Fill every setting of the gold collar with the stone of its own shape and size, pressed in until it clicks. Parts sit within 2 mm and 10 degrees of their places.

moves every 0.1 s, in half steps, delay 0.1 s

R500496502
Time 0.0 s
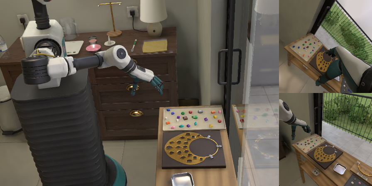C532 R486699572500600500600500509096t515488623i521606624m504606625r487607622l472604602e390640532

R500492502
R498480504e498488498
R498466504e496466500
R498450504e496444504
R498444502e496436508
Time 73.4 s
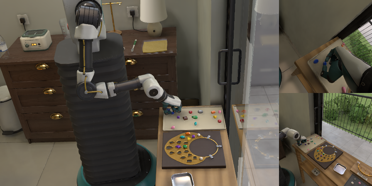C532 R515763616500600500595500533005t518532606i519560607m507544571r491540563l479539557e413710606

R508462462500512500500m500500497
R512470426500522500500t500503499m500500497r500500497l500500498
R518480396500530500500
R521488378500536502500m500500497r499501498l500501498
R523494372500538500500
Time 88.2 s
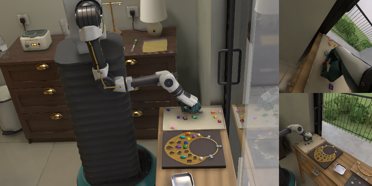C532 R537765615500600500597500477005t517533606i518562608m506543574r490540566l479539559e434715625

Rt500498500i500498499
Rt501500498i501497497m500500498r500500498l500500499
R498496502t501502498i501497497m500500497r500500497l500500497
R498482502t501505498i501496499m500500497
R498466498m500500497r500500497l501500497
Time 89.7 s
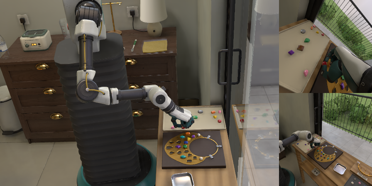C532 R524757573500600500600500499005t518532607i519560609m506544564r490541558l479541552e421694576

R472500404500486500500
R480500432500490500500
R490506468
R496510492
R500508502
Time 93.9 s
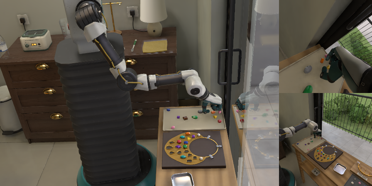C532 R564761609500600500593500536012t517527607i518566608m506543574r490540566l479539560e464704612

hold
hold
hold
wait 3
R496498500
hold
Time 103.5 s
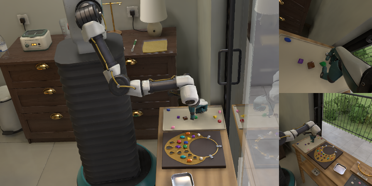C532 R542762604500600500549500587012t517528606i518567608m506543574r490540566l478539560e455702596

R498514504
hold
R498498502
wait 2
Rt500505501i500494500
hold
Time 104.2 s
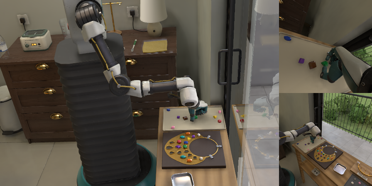C532 R542765604500600500550500587012t517528606i518567608m506543574r490540566l478539560e456702597

hold
Rt500499499i500499499
Rt501500498i501497498m500500499r500500499l501500499
Rt501502498i501495497m500500497r500500497l501500497
R500488502
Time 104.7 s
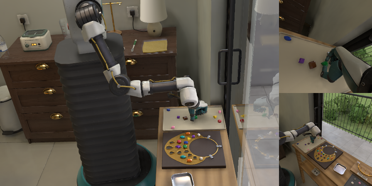C532 R542765604500600500550500587008t517530606i518562608m506543574r490540565l479539559e456702597

R500472502t500504499m500500497r500500497l501500497
R496464496500508500500m500500497r500500497l500500498
R488470486500524500500i501496499m500500497l500500498
R478480472500542500500m500500497r500500497l500500498
R472480460500558500500
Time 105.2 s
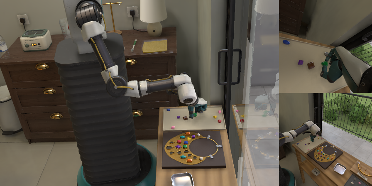C532 R541760602500600500558500581007t518531607i518562608m506543569r491540561l479539555e452702594

R468480456500568500500m500500497r499501498l500501498
R468484456500572500500
R466492454500574500500
R468496452500574500500m500501499r500501499l500501499
R466498454500574500500
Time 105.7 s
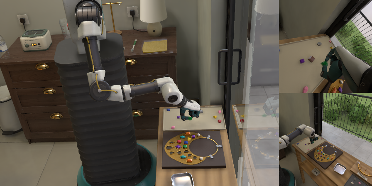C532 R533757591499600500593501538007t518531607i518562608m506543565r490541558l478540553e434701584

R468498454500574500500
R468498454500574500500
R468498454498574500500
R468498454498574500500
R468500454500574500500
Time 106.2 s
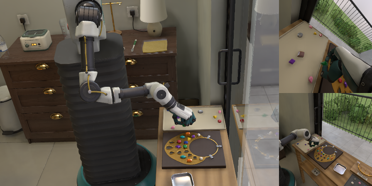C532 R525757579500600500597500478008t518531607i518562608m506544565r490541558l478541552e422700583

R470498452500576500500
R468500452500576502500
R468498454498574502500
R468500454498574500500
R470498454498574500500
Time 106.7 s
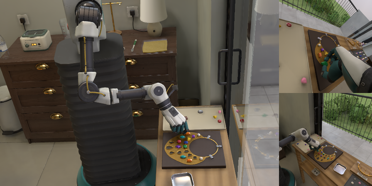C532 R517757568500600500566500425008t518531607i518562608m506544565r490541558l478541552e420702586

R470498454500574500500
R470498454500574502500
R470498454500574502500
R470498454500572502500
R470500454500572500500
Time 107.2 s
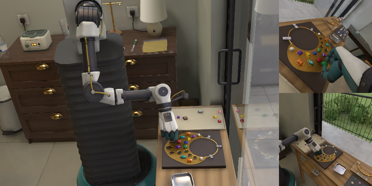C532 R509757555500600500505500400008t518531607i518562608m506544565r490541558l478541552e427703586

R472502460500564500500
R480500470500550500500
R488502482498530502500
R494508494498514502500
R498512502
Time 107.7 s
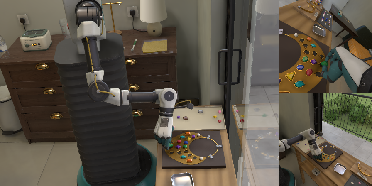C532 R505759548500600500470500405008t518531607i518562608m506544565r490541558l478541552e432701585

hold
hold
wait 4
R502498502
hold
hold
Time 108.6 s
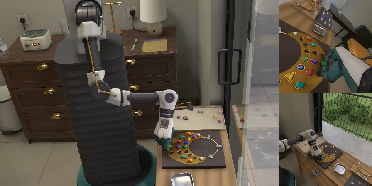C532 R505760548500600500469500405008t518531607i518562608m506544565r490541558l478541552e433702586

R500496502
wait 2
R500498504500502500500
R500500504500504500500
R500502504
hold
R500500502
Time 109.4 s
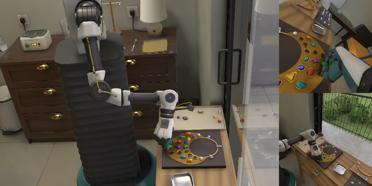C532 R505761549500600500467500405008t518531607i518562608m506544565r490541558l478541552e434703587

R500498502
hold
hold
Rt500502499i500498499
R500496502t500499500i500499500
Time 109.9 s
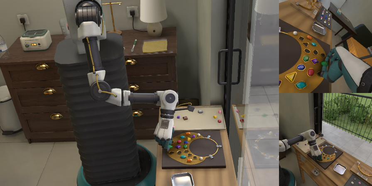C532 R505761549500600500467500405008t518531607i518562608m506544565r490541558l478541552e434703587

Rt500498500i500502500
Rt500497500i500503500
Rt500498500i500503500
Rm500499504r500500502l500500502
R500492502m500500506l501498503
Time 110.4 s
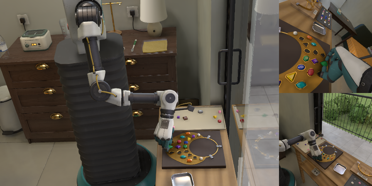C532 R505761549500600500467500405012t518528607i518565608m506544565r490541558l478541552e434703587

R500484502i499501499m500500506r500499506l501498505
R502480512500492500500m500500505
R506486532500478500500m500500504r500499504l500500503
R510494560500458500500r500500502l500500502
R514498584500440500500r500500502
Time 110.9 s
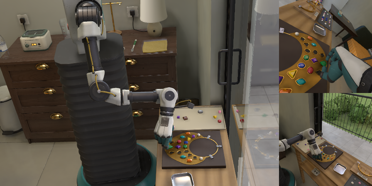C532 R505758551500600500473500404012t518528607i517566608m506544573r490540564l479539557e432703587

R518496598500428500500i500499500l500500501
R520496604500424500500t500501500l500500501
R520500604500424500500
R520506604500424500500
R518512592500434500500
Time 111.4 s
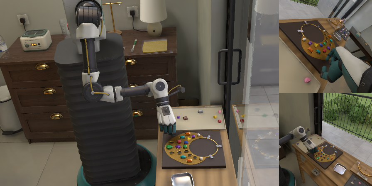C532 R510758573499600500528500404011t518528607i517565608m506544574r490540566l478539559e422709599

R512520570502450498500
R508518542502470498500
R504512520
R502502506500496500500
hold
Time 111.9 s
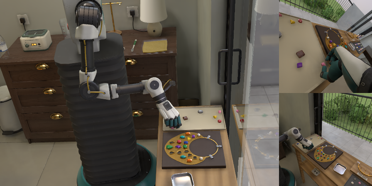C532 R512762587500600500561500421011t518529607i517565608m506544574r490540566l478539559e416711608

hold
R500508502500496500500
R498516502500494500500
R498516500
hold
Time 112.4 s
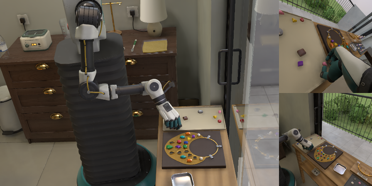C532 R512765587500600500563500423011t518529607i517565608m506544574r490540566l478539559e416711608

hold
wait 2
R502496504500502500500
R504496504500504500500
hold
hold
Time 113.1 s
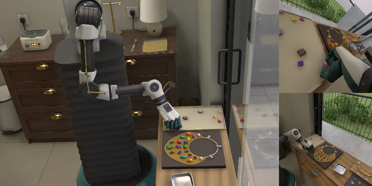C532 R513765587500600500562500422011t518529607i517565608m506544574r490540566l478539559e416711609

hold
Rt500504500i501495500
hold
Ri501495500
R500498502t500502500i500495500
Rt500502500i500495500
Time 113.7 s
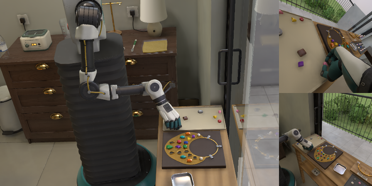C532 R513765587500600500562500422005t518533607i518560608m506544574r490540566l478539559e416712609

Rt500502500i500495500
Rt500499499i500499499
Rt500501498i501497498m500500499r500500499l501500499
R500496502t500503498m500500497r500500497l501500497
R500482502t500504498i500496498
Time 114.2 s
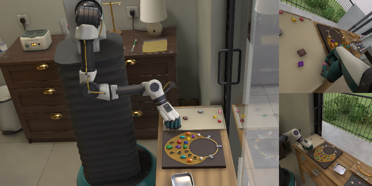C532 R513765587500600500562500422003t518533606i519557608m506544573r490540565l479539559e416712609

R500466500500498500500i500496498m500500497r500500497l501500497
R500466496500484500500m500500497r500500497l501500497
R500474488500468500500m500500497
R498480478500448500500m500500497r500500497l500501498
R498478472500432500500
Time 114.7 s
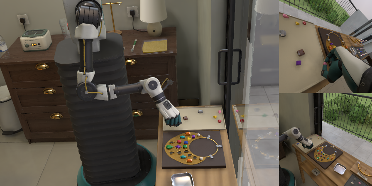C532 R512759586500600500572500431003t518533606i518558608m507544568r490540561l480539554e414710604

R496484470500424500500m500500497r500501498l500501499
R496490472500424500500
R496496470500422500500
R498496472500424500500i501495498r499501499l500501499
R498498472500426500500
